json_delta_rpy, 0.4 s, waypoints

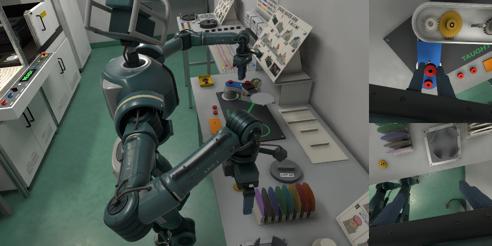R 284 -445 263, 1 0 -100, -1 -100 0, 110. L 527 375 144, 0 -1 -100, -74 -67 1, 24. Base. Camera 137 -890 837, 4 80 -60, 99 -11 -9

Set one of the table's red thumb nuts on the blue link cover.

{"right": {"position": {"x": -0.4, "y": 0.1, "z": -0.2}}, "left": {"position": {"x": 5.0, "y": 0.1, "z": 0.0}, "rotation": {"roll": 0.0, "pitch": 0.0, "yaw": 3.5}, "grip": 0.09}, "base": {"forward": 0.0, "left": -0.1, "turn_left": 0.0}}
